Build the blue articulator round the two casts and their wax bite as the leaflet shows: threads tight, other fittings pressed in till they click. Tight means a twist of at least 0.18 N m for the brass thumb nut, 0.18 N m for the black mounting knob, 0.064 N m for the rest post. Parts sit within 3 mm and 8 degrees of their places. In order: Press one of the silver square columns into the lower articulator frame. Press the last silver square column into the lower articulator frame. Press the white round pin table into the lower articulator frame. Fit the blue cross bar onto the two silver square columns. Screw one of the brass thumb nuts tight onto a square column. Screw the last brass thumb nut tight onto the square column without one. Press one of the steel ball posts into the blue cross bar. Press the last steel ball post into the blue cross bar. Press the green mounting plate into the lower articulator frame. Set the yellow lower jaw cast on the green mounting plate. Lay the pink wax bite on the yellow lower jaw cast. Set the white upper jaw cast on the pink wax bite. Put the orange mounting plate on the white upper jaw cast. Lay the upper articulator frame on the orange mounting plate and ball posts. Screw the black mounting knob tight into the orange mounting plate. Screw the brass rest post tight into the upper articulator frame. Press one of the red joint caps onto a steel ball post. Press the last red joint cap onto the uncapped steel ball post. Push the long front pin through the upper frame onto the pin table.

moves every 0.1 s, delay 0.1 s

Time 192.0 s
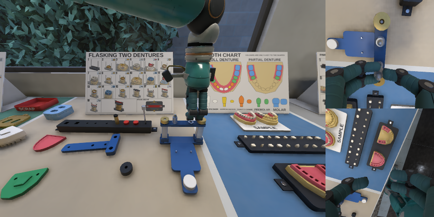C528 R588508282500600499536499407034t500473630i512525630m488525631e634451223 L519543317501600499503501600002t500512629i512493630m488492631e452473287 E500528

hold
hold
L500501501499500500500
L500502501498500500500
L501503500498500499500
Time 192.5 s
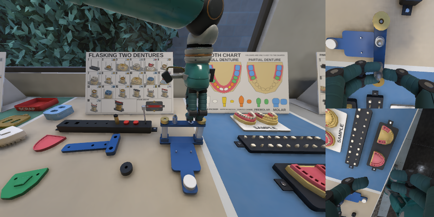C528 R588508282500600499536499407034t500473630i512525630m488525631e635451223 L519543318502600498503502600002t500512629i512493630m488492631e452474287 E500528

L501504500498500499500
L500505500
L500505500
L500505500
L500505500
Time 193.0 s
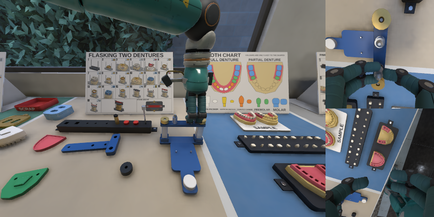C528 R588508282500600499536499407034t500473630i512525630m488525631e635451223 L520546318503600496503504600002t500512629i512493630m488492631e453475286 E500528

L500506500
L501505500
L501505500
Lt500495498i500504498
Lt500495498i500504498
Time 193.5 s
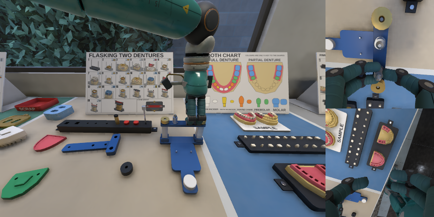C528 R588508282500600499536499407034t500473630i512525630m488525631e635452223 L520547318503600496502504600001t500511628i512494629m488493631e453476286 E500528

Lm500506497
L500500500
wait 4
L500500500
hold
hold
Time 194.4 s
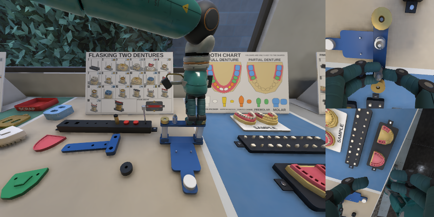C528 R588508282500600499536499407034t500473630i512525630m488525631e635451223 L519547318503600496503504600002t500512629i512493630m488492631e453476286 E500528

hold
Lt500496498i500503498m500504498
Lt500499500i500501500m500501500
Lt500501500i500499500m500499500
Lt500503500i500498500m500498500
Lt500504500i500496500m500496500
Lt500506500i500493500m500493500
Lt500506500i500488500m500488499
Li500489500
Li500495500m500495499
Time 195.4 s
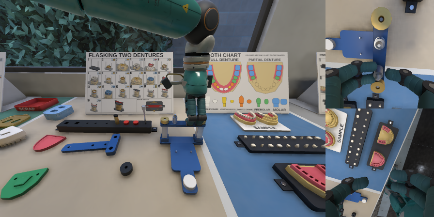C528 R588508282500600499536499407034t500473630i512525630m488525631e635451223 L519547318503600496503504600019t500519629i512484630m488483631e453476286 E500528

Li500499501m500499500
L500498500t500500501
L501490500m500501500
L501480500
L500471500501500501500
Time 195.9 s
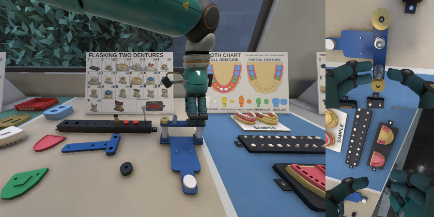C528 R588508282500600499536499407034t500473630i512525630m488525631e635451223 L520544318503600496503504600023t500520630i512481631m488480630e452474287 E500528

L500467500502500502500
L500471500502500502500
L500479500502500502500
L500489500
hold
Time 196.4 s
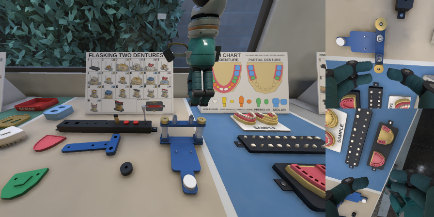C528 R588508282500600499536499407034t500473630i512525630m488525631e635451223 L520530318500600500503500600022t500520630i512481631m488481630e452466287 E500528

hold
hold
Lt500504504i500497504m500497504
Lt500516512i500483512m500483513
Lt500534517i500463517m500463517
Lt500544512i500453511m500453511
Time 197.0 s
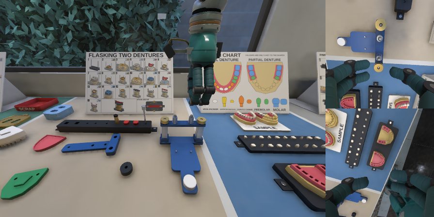C528 R588508282500600499536499407034t500473630i512525630m488525631e635451223 L520530318500600500502500600056t500536642i512463644m488463644e453466287 E500528

Lt500535504i500467504m500467504
hold
Lt500511497i500492498m500492498
Lt500506499m500495499
Li500496499
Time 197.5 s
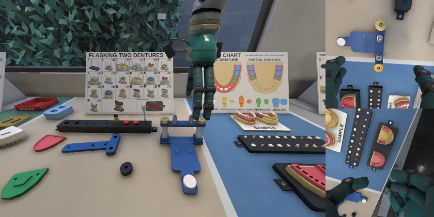C528 R588508282500600499536499407034t500473630i512525630m488525631e635451223 L520530318500600500502500600126t500574646i512428647m488428647e453466287 E500528

Lt500501500
B497505499
B493513498
B488522497
B485527497
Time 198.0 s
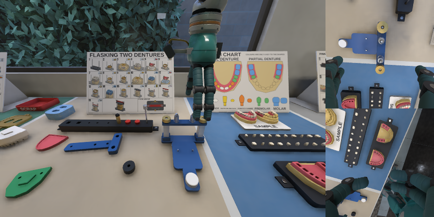C528 R586508280500600499536499407034t500473630i512525630m488525631e631451221 L517530316499600499503501600126t500575646i512426647m488426647e449465285 E500528

B484530497
B484529496
B486525496
B490519497
B494511499
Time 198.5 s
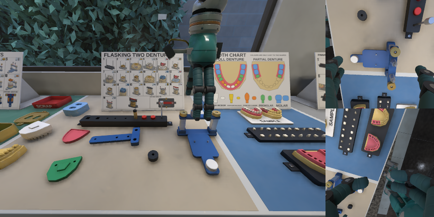C528 R586502278500600500537499407034t500473630i512525630m488525631e633446220 L517524313500600500502500600126t500575646i512426647m488426647e450460282 E500528

R502501501500500500500 L502501501
hold
R502501501
hold
hold
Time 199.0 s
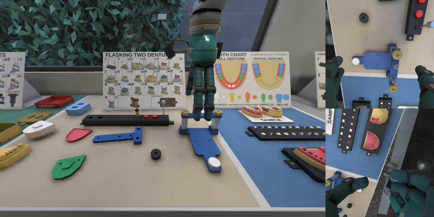C528 R588508286500600500537499407034t500473630i512525630m488525631e634452227 L519530321500600500502500600126t500575646i512426647m488426647e452466290 E500528

hold
hold
hold
L488502496500504500500t500493500i500508500m500508500
L474505492500510500500t500488500i500512500m500512500
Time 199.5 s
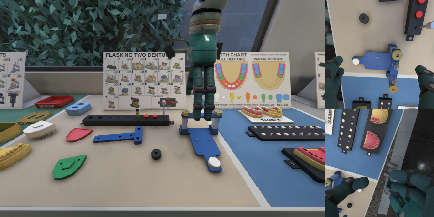C528 R588508286500600500537499407034t500473630i512525630m488525631e634452227 L517531320500600500504500600126t500573646i512428647m488428647e450466290 E500528

L461508489500516500500t500489500i500511500m500511500
L453509487500520500500t500491499i500511499m500510499
L448510485499523500500t500494500i500511500m500510500
L445511484499525500500t500494500i500511500m500511500
L444511484499525500500t500494500i500512500m500512500
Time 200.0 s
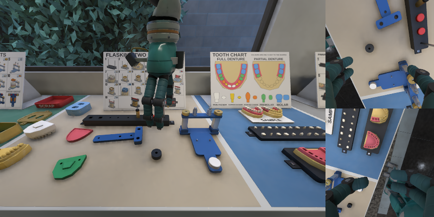C528 R588508286500600500537499407034t500473630i512525630m488525631e634452227 L489536312500600500546500589092t500557646i512449647m488448647e423467289 E500528

L444511484499525500500t500493500i500512500m500511500
L445511484500525500500t500492500i500505500m500510500
L445511484500525501500t500492500i500505500m500505500
L444511484499525501500t500491500m500504500
L445511484499525500500t500495500i500501500m500501500
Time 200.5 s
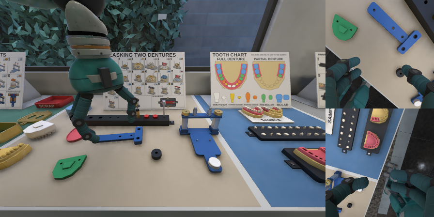C528 R588508286500600500537500407034t500473630i512525630m488525631e634452227 L462542304499600500578501562071t500547646i512458647m488459647e395468277 E500528

L448512485500524500500t500500499i500503500m500504500e460495469
L453512487500522500500t500500499i500501500m500501500e467494470
L463512489499518500500t500499500i500501500m500501500
L473512492500514500500t500493500i500504500m500504500
L485509496500508501500t500499500i500501500m500500499
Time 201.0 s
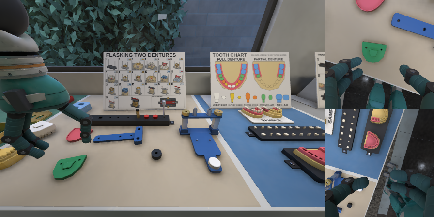C528 R588508286500600500537499407034t500473630i512525630m488525631e635452227 L439548298499600500596501530065t500543646i512460647m488461647e378467263 E500528

L495503499t500495500i500504500m500503500
Lt500499500i500499500m500497500
hold
L500502501t500501500i500498500
L499511504m500499500
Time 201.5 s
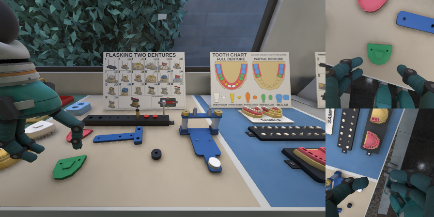C528 R588508286500600500537499407034t500473630i512525630m488525631e634452227 L437549297498600500596502528063t500540645i512461647m488460647e378467262 E500528

L497521506500501499500
L497526506
L498526505500501500500
L500522502
L500516500
